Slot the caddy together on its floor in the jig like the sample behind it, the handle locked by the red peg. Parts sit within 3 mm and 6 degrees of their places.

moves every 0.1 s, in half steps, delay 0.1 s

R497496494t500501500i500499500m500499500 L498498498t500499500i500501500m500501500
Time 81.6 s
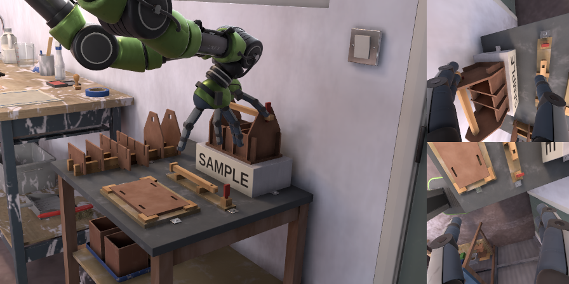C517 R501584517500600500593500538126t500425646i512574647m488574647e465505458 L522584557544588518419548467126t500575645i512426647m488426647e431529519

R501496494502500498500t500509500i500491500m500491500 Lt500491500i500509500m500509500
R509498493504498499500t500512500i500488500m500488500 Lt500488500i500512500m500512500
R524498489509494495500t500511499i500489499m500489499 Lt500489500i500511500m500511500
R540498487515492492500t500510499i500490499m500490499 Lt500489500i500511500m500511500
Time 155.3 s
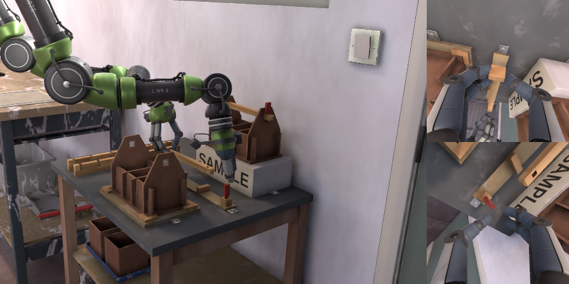C517 R515612538519589541494460591022t500480646i512519647m488519646e418548515 L465613597522593472573504568017t500517644i512481646m488484646e354548598

L369454577
L366458579
L366458579
L367460575500502500500
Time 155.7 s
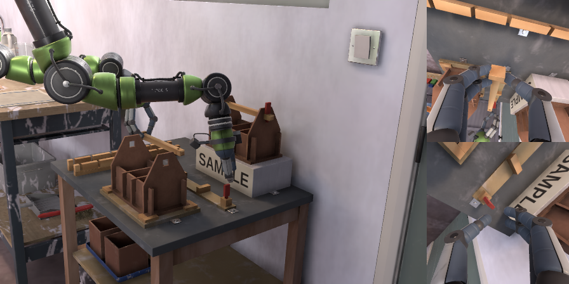C517 R515611538519589541494460591022t500480646i512519647m488519646e418548515 L442606611522593471573504568017t500517644i512481646m488484646e331553600

L368462565
L372470537
L378478506
L396486476
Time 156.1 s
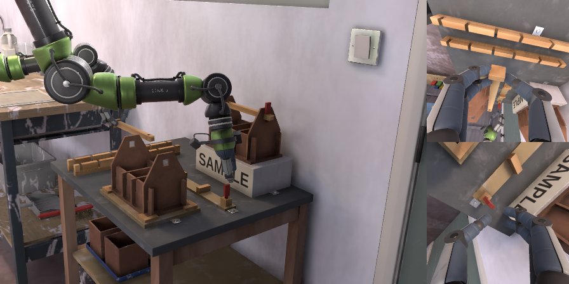C517 R515612538519589541494460591022t500480646i512519647m488519646e418548515 L420600618522593471574503567017t500517644i512481646m488484646e313553595

L417494457
L452498449
L482500451
L505500462
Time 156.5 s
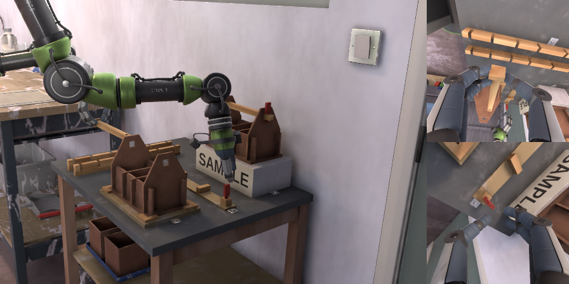C517 R514611538519589541494460591022t500480646i512519647m488519646e418548515 L409599610522593471574503567017t500517644i512481646m488484646e301552592

L510500473
L508500485
L503498492498500500500
hold
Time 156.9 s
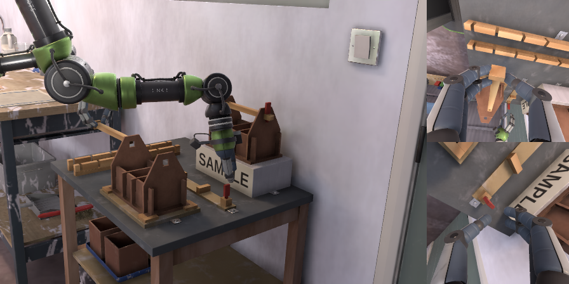C517 R515612538519589541494460591022t500480646i512519647m488519646e418548515 L411599607521593471574504567017t500517644i512481646m488484646e302552594

hold
hold
hold
L500498498500502502500
L501498496497502504500
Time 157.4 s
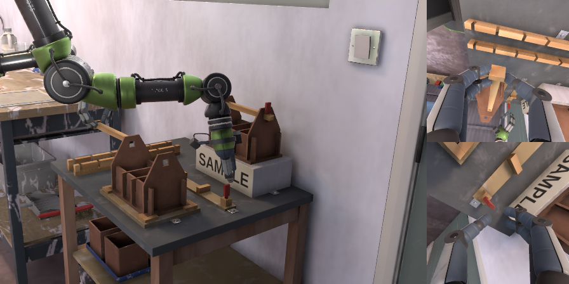C517 R515612538519589541494460591022t500480646i512519647m488519646e418548515 L411599607522593471574504567017t500517644i512481646m488484646e302552594

L503498494497502506500
L503498494495502507500
L503498494495504507500t500475488i500526489m500523489
L503500494495504505500
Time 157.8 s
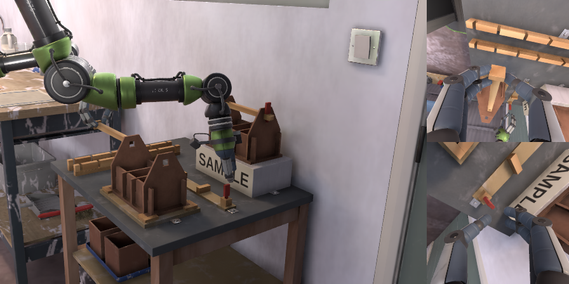C517 R515612538519589541494460591022t500480646i512519647m488519646e418548515 L412599606517593469575508566017t500517644i512481646m488484646e305552594

L505498495497502504500
L505498493
L505498491
L504500488
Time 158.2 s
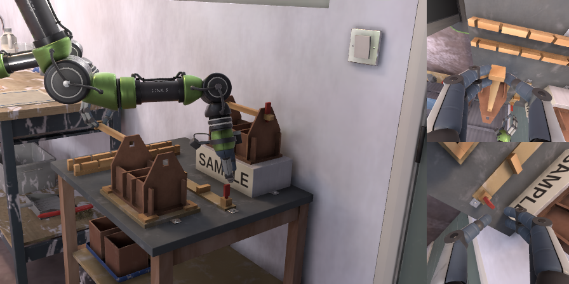C517 R515612538519589541494460591022t500480646i512519647m488519646e418548515 L413599605515593467575511565017t500517644i512481646m488484646e307553595

L506500489
L505498491
L503498494
hold
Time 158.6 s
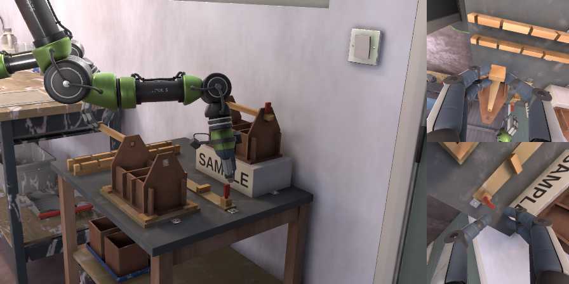C517 R515612538519589541494460591022t500480646i512519647m488519646e418548515 L414599603515593467575511565017t500517644i512481646m488484646e308553596

hold
hold
L506498489
L517498476500502500500
L530498460
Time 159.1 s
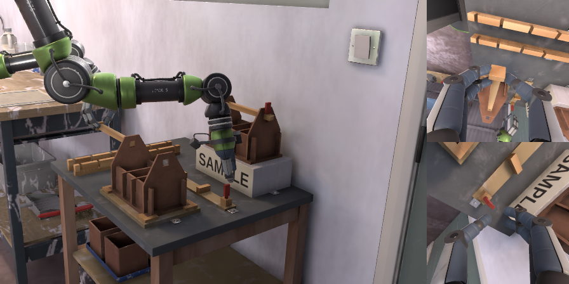C517 R515611538519589541494460591022t500480646i512519647m488519646e418548515 L415599602515593467575511565017t500517644i512481646m488484646e309553596

L539500447
L547500434
L552498426
L554498425
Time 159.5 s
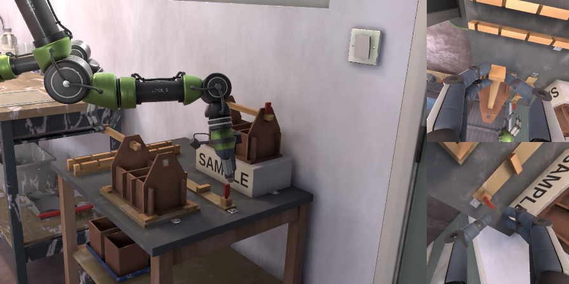C517 R515612538519589541494460591022t500480646i512519647m488519646e418548515 L423599593514593467576511565017t500517644i512481646m488484646e316554598

L554498425
L552498428
L547498434
L540498445
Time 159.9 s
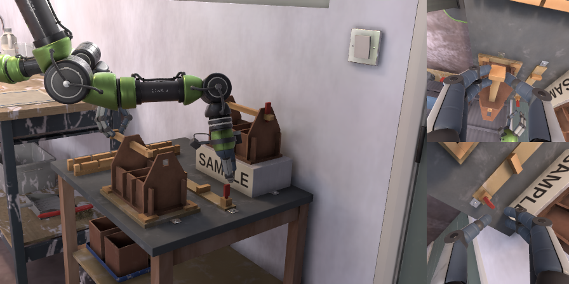C517 R515612538519589541494460591022t500480646i512519647m488519646e418548515 L433599579514593467576511565017t500517644i512481646m488484646e327554597

L532498456
L523498467
L513498478t500476489i500526488
L506498489
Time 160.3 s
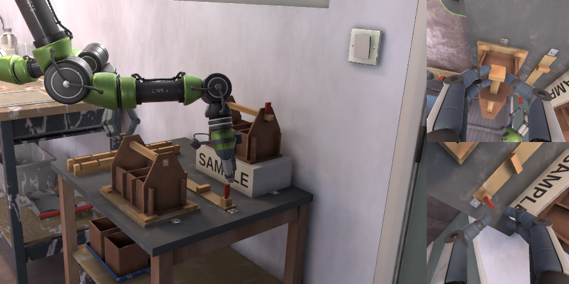C517 R515612538519589541494460591022t500480646i512519647m488519646e418548515 L439599572514593467576511565017t500517644i512481646m488484646e333553595

hold
L498498500
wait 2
L498498498
L501496494500498498500
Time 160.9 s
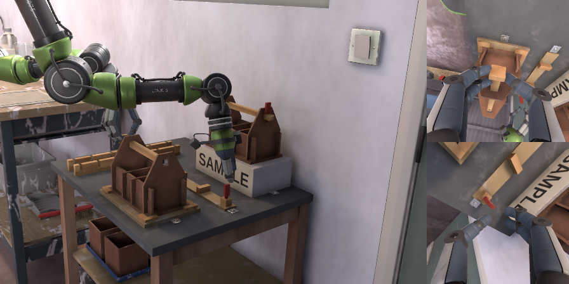C517 R515612538519589541494460591022t500480646i512519647m488519646e418548515 L439599571514593467576511565017t500517644i512482646m488484646e333553595

L501496492501498496500
L503498490
L503498490
L505498491
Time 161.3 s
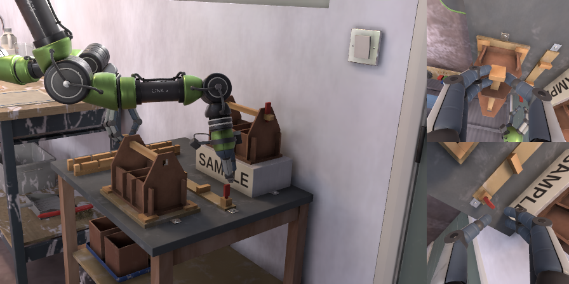C517 R515612538519589541494460591022t500480646i512519647m488519646e418548515 L440599569516593468575510565017t500517644i512482646m488484646e334553595

L505498491
L505498491
L505498491
L505498491
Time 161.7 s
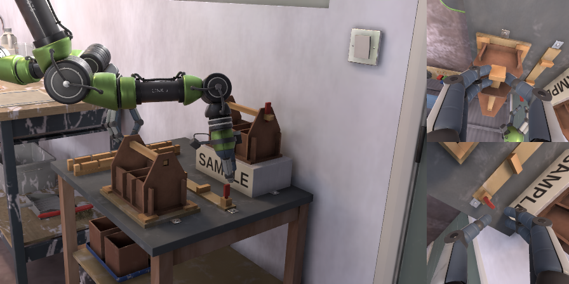C517 R515612538519589541494460591022t500480646i512519647m488519646e418548515 L441599568516593468575510565017t500517644i512482646m488484646e335552594

L503498492
hold
hold
hold
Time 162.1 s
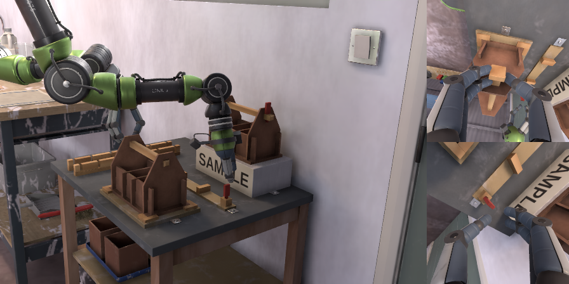C517 R515612538519589541494460591022t500480646i512519647m488519646e418548515 L442599566516593468575510565017t500517644i512482646m488484646e336552594

L498498500500500500500t500481492i500520492m500518492
Lt500493498i500507498m500506498
L498496500t500501500i500499500m500499500
Lt500502500i500498500m500498500
Lt500503500i500497500m500497500
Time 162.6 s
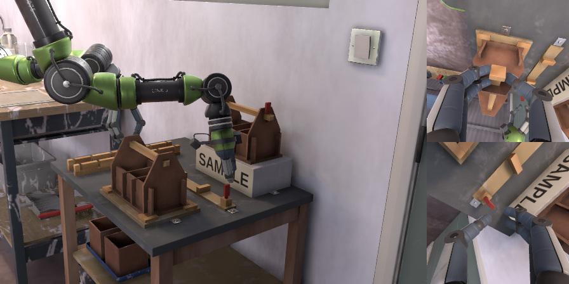C517 R515612538519589541494460591022t500480646i512519647m488519646e418548515 L443599566516593468575510565021t500520645i512480646m488482646e337552594

Lt500503500i500496500m500496500
Lt500506500i500495500m500493500
hold
Lt500504501m500495500
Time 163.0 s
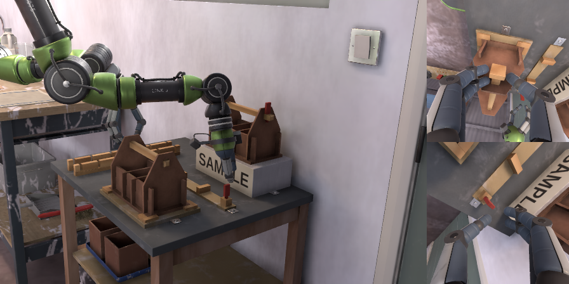C517 R515612538519589541494460591022t500480646i512519647m488519646e418548515 L443599566516593468575510565032t500525645i512475646m488477646e337552594

hold
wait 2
L496494501
L496480501
L497466506
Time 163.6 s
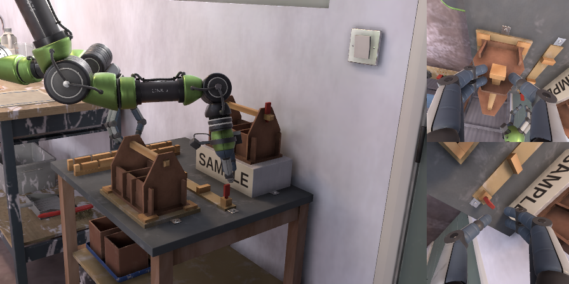C517 R515612538519589541494460591022t500480646i512519647m488519646e418548515 L442598566516593468575510565036t500527646i512474646m488474646e336552594

L497464524
L494472544
L492490557
L493508556
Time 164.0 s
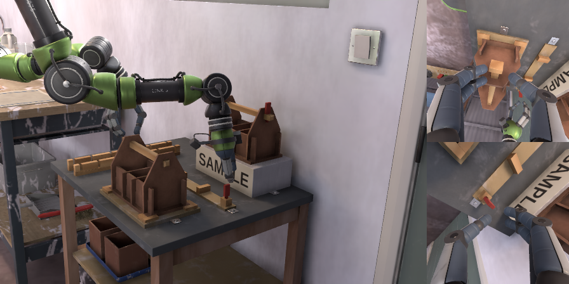C517 R515612538519589541494460591022t500480646i512519647m488519646e418548515 L442593571516593468575510565036t500527646i512474646m488474646e336552595

L495526540
L495538520
L500534502
L503524492
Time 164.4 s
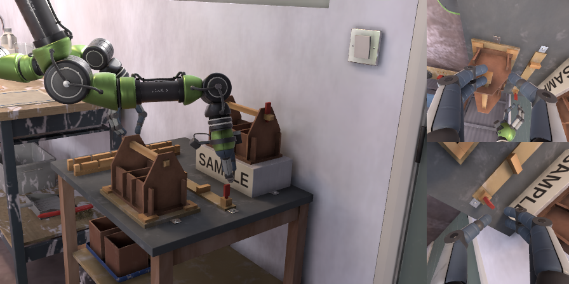C517 R515612538519589541494460591022t500480646i512519647m488519646e418548515 L442598577516593467575510565036t500527646i512474646m488474646e334553596

L508510487
L510504485
L510498485
L510498485
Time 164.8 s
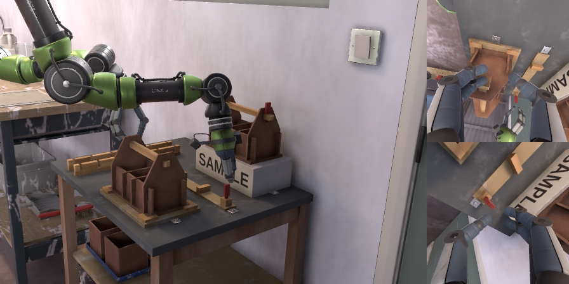C517 R515612538519589541494460591022t500480646i512519647m488519646e418548515 L443600575516593468575510565036t500527646i512474646m488474646e336552595

L508498485
L508498487
L503498490
hold
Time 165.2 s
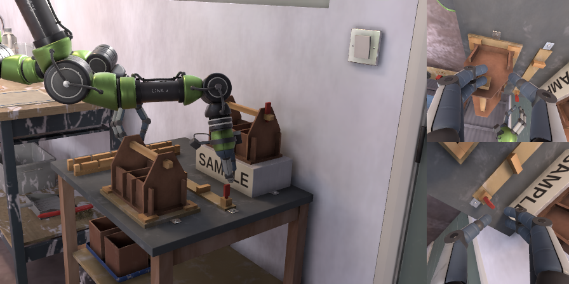C517 R515612538519589541494460591022t500480646i512519647m488519646e418548515 L445600573516593468575510565036t500527646i512474646m488474646e338552594

hold
hold
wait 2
R498520500500502500500t500506500i500495500m500496501
R498540500
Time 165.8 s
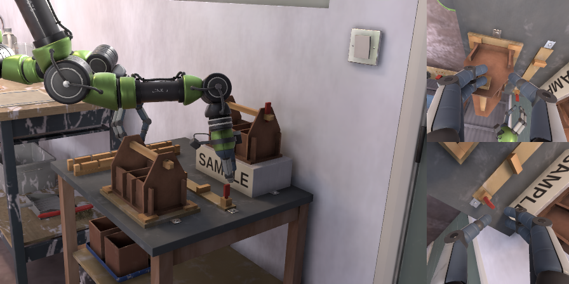C517 R515612538519589541494460591022t500480646i512519647m488519646e418548515 L445600572516593468575510565036t500527646i512474646m488474646e338552594

R496550501t500506500i500495500m500495500
R496542501t500506500i500495500m500494500
R496526501t500506500i500495500m500494500
R496512499t500506500i500495500m500494500
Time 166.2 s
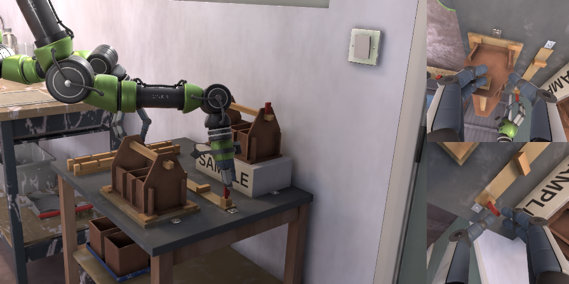C517 R515620538519589541495460591007t500488646i512513647m488513647e419548516 L446600572516593468575510565036t500527646i512474646m488474646e338552594

R498502500500500500500t500505500i500495500m500494500
Rt500500499i500499500m500494500
Rt500506497i500494497m500496498
Rt500516491i500486493m500490494
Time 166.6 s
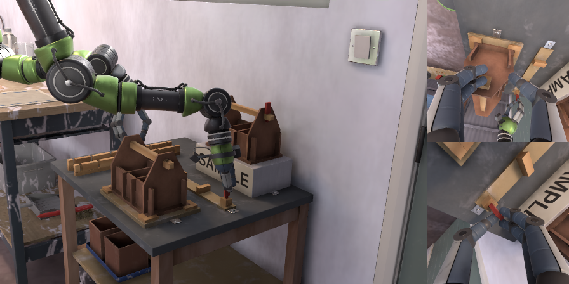C517 R515621538519589541495460591000t500492646i512511648m488507647e419548516 L445600572516593468575510565036t500527646i512474646m488474646e338552594

Rt500524486i500479490m500484491
R496494499t500524485i500477488m500485491
R496476499t500522486
R498456500t500521487m500488493
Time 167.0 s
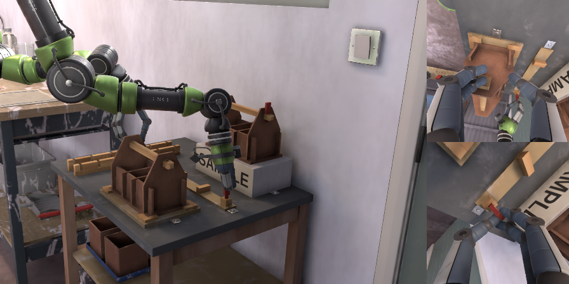C517 R515620538519589541495460591000t500496643i512511647m488500643e419548516 L446600572516593468575510565036t500527646i512474646m488474646e338552594

R498426500t500521488
R498402500
R498376498
R493360493
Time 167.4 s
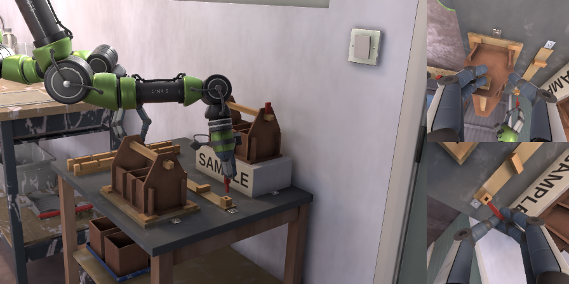C517 R515607538519589541495460591000t500496644i512511647m488500643e418548515 L445600572516593468575510565036t500527646i512474646m488474646e338552594

R470358484
R441370472
R405402459
R380434450
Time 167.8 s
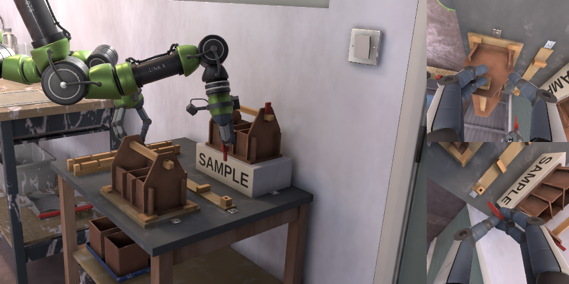C517 R511586535520589540495460591000t500496644i512511647m488500643e416549515 L446600572516593468575510565036t500527646i512474646m488474646e338552594

R370460446t500520488i500476487
R374476449
R389488457
R406498465
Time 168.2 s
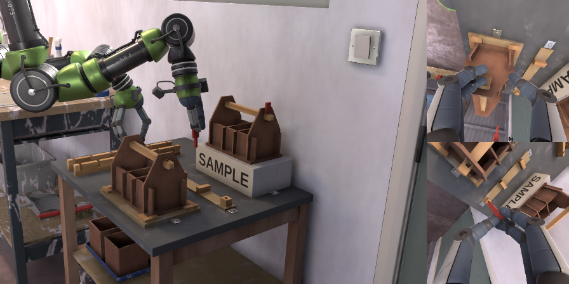C517 R488577525520589541495459591000t500496644i512511647m488500643e395553510 L445600572516593468575510565036t500527646i512474646m488474646e338552594

R432514479
R459528490
R478532497
R490528501
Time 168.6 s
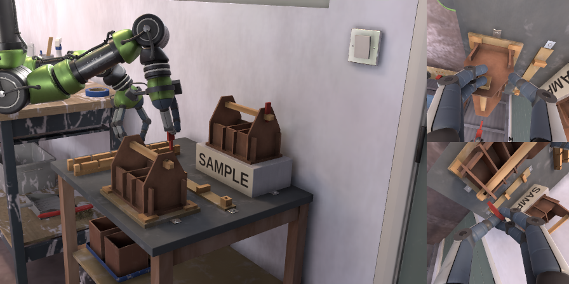C517 R477579522519589541495459591000t500496644i512511647m488500643e385554509 L445600572516593468575510565036t500527646i512474646m488474646e338552594

R494516501
hold
hold
hold
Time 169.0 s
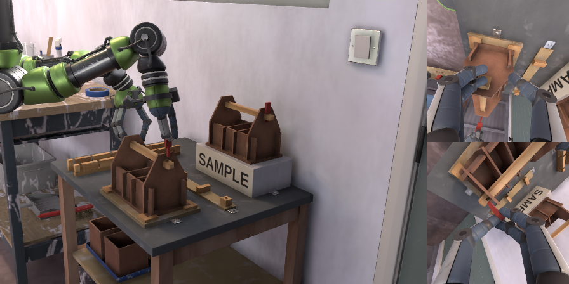C517 R476582522519589541495459591000t500496644i512511647m488500643e383554509 L446600572516593468575510565036t500527646i512474646m488474646e338552594

R498500500
R498500500502500502500
R496502501501500506500t500520489i500475486
R496504501503500508500
R494506501503500508500
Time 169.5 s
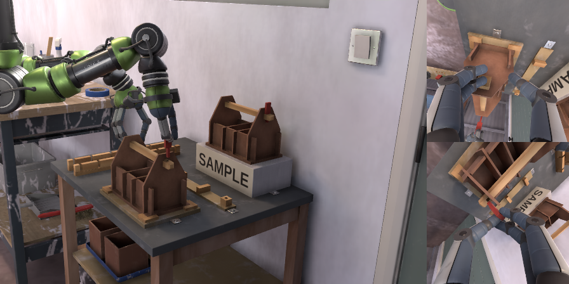C517 R476583522516589541496459591000t500496644i512510647m488500643e385554509 L445600572516593468575510565036t500527646i512474646m488474646e338552594

R496506499
R496508499
R496510499
R496510501
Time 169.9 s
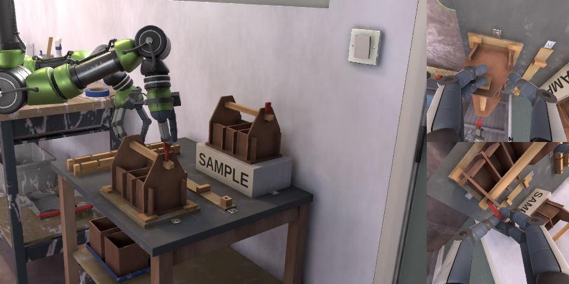C517 R476585522514589542497458591000t500496644i512510647m488500643e385554509 L445600572516593468575510565036t500527646i512474646m488474646e338552594

R496510501
R498510502
R498512500
R496512499
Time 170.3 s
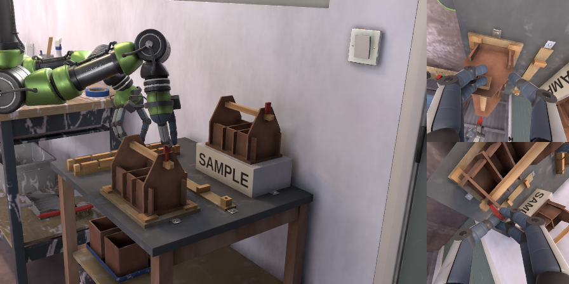C517 R476586522515589542497458590000t500496644i512511647m488500643e385554509 L445600572516593468575510565036t500527646i512474646m488474646e338552594

R496514499t500519490i500474486
R496514501
R496516501
R496518501
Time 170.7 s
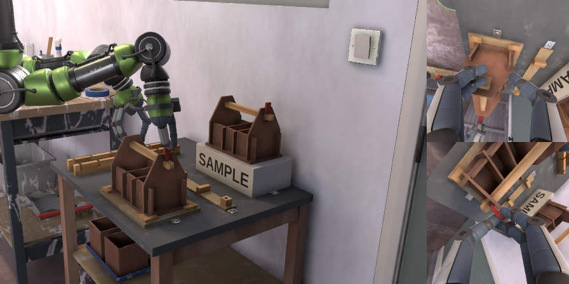C517 R476588522515589543497457590000t500496644i512511646m488500643e384554509 L445600572516593468575510565036t500527646i512474646m488474646e338552594

R496518499
R496518499
R496516499
R494516499
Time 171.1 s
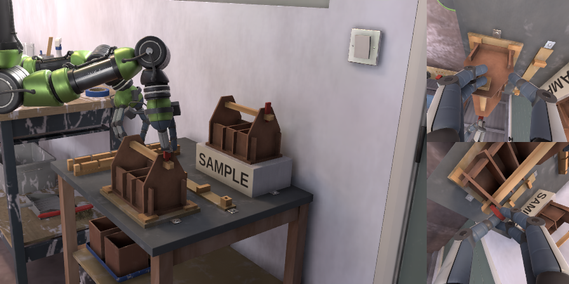C517 R476590522515589543497457590000t500496644i512511646m488500643e384554509 L445600572516593468575510565036t500527646i512474646m488474646e338552594

R494516499
R494516499
R494516499
R494516499t500518491i500473485
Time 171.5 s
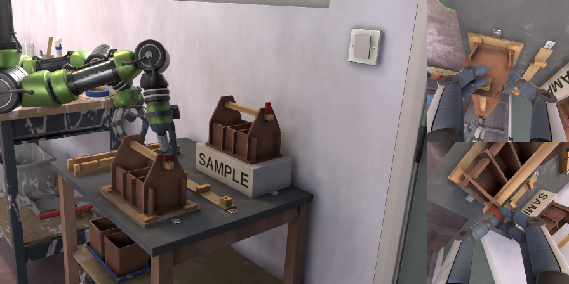C517 R476592522515589543497457590000t500496644i512511646m488500643e383554509 L445600572516593468575510565036t500527646i512474646m488474646e338552594

hold
hold
Rt500521486i500477490
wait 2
R496508501 L497498504
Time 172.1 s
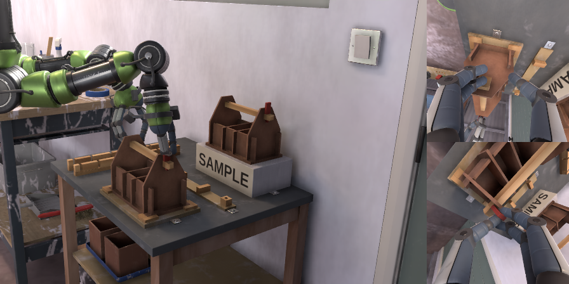C517 R476592521515589543497457590000t500498643i512513646m488501643e383554509 L445600572516593468575510565036t500527646i512474646m488474646e338552594

R496506503500500500500 L495500505
L493500505
hold
L498498502
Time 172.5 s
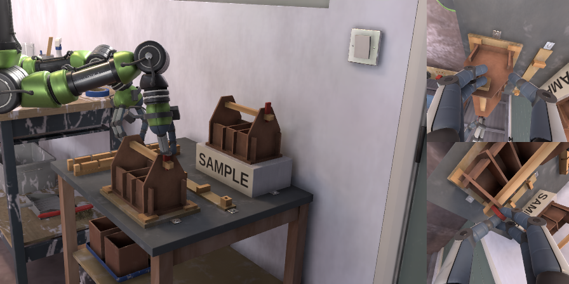C517 R475592522515589543497456590000t500498643i512512646m488501643e383554509 L445600573516593468575510565036t500527646i512474646m488474646e338552595

hold
R496506503
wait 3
R496502501500500500500t500514492i500484494m500492496
R498500500t500503498i500496499m500498499
R498498500t500499500i500501500m500501500
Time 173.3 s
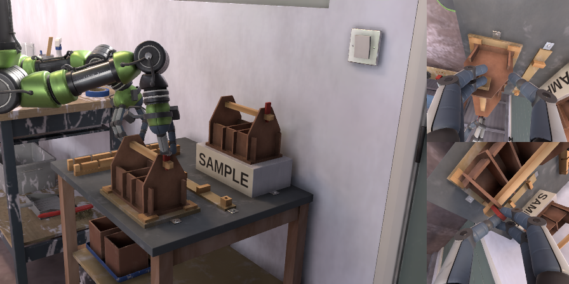C517 R475592522515589544497456590000t500497643i512513647m488501644e383554509 L445600573516593468575510565036t500527646i512474646m488474646e338552595

Rt500498500i500502500m500502500 L496498503
R496496499t500497500i500503500m500503500 L484498516
R496492499t500493500i500504499m500506500 L471494533
R496470499t500488501i500509499m500512502 L457480553
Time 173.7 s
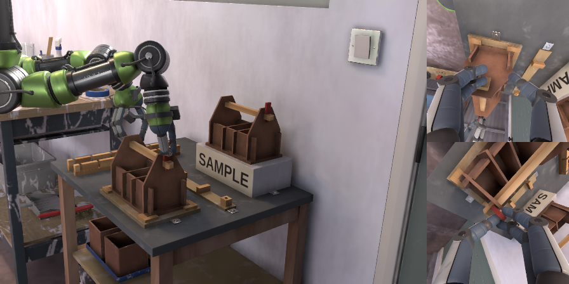C517 R476592522515589543497456590000t500494643i512516647m488504644e383554509 L444600575516593468575510565036t500527646i512474646m488474646e336553595

R493446495500496500500t500488502i500507500m500512503 L447464566
R478430483500482500500i500502500m500510502 L449448562
R465430473500470500500t500496501i500497500 L457442551
R462444471500468500500t500498501 L469450536
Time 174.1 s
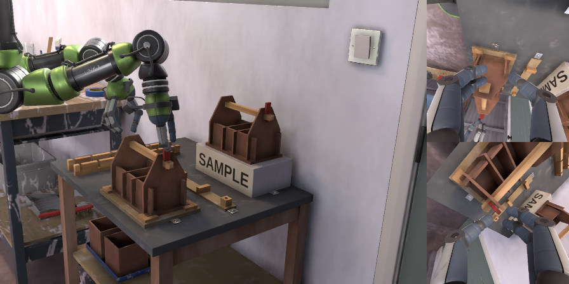C517 R474583520512589544492457590021t500482645i512522647m488517646e383554510 L436593585516593467575510565036t500527646i512474646m488474646e328553597

R469462476500474500500 L479464523
R480480485500484500500
R491492493 L495492505
hold
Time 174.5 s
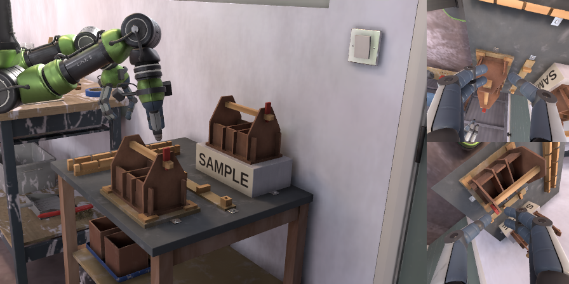C517 R469577516506589546479457588021t500480646i512519646m488518646e383554510 L432588589516593468575510565036t500527646i512474646m488474646e326554597

hold
hold
hold
hold
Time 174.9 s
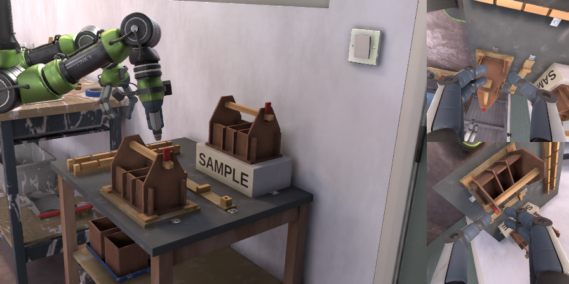C517 R469577516505589546478457587021t500480646i512519646m488518646e383554510 L433587589516593468575510565036t500527646i512474646m488474646e326554597

hold
hold
hold
hold
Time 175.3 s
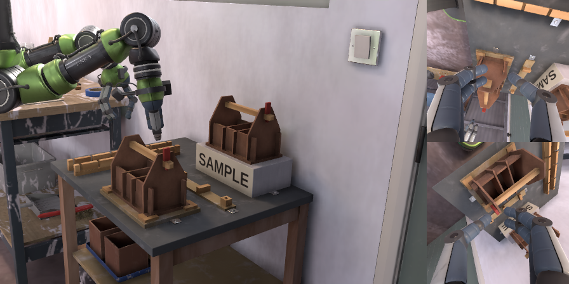C517 R469577516506589546479456587021t500480646i512519646m488518646e383554510 L433587589516593468575510565036t500527646i512474646m488474646e326554597

hold
hold
hold
hold
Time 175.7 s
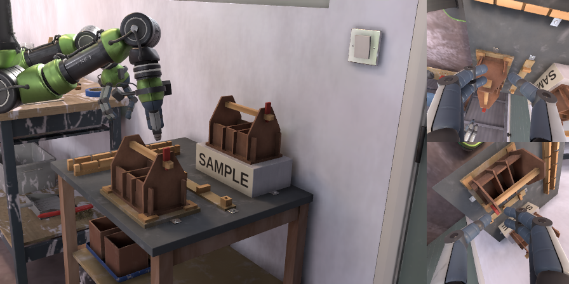C517 R469577516506589546479456587021t500480646i512519646m488518646e383554510 L433587589516593468575510565036t500527646i512474646m488474646e326554597

done
